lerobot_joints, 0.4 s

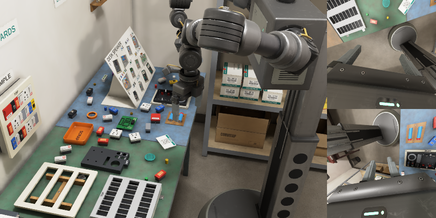R joints 102 32 -102 127 -69 29 -76, 337 -166 304, -42 12 -90, 90 -10 -43, 34. L joints 122 37 -122 135 -64 10 140, 400 254 325, 0 0 -100, -68 -74 0, 110. Torso joints 882. Base. Camera 487 1303 1045, 0 -83 -56, -100 -1 2
{"right_j1.pos": 101.6, "right_j2.pos": 31.9, "right_j3.pos": -102.5, "right_j4.pos": 126.6, "right_j5.pos": -69.2, "right_j6.pos": 28.5, "right_j7.pos": -76.0, "right_grip.pos": 31, "left_j1.pos": 122.4, "left_j2.pos": 36.9, "left_j3.pos": -122.3, "left_j4.pos": 134.6, "left_j5.pos": -64.1, "left_j6.pos": 10.4, "left_j7.pos": 140.1, "left_grip.pos": 100, "t1.pos": 882.5, "forward.pos": 0.0, "left.pos": 0.0, "turn_left.pos": 0.0}

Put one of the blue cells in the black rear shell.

{"right_j1.pos": 92.7, "right_j2.pos": 25.7, "right_j3.pos": -108.6, "right_j4.pos": 118.8, "right_j5.pos": -69.4, "right_j6.pos": 5.5, "right_j7.pos": -77.4, "right_grip.pos": 31, "left_j1.pos": 122.4, "left_j2.pos": 37.0, "left_j3.pos": -122.3, "left_j4.pos": 134.6, "left_j5.pos": -64.1, "left_j6.pos": 10.5, "left_j7.pos": 140.0, "left_grip.pos": 100, "t1.pos": 882.3, "forward.pos": 0.0, "left.pos": 0.0, "turn_left.pos": 0.0}
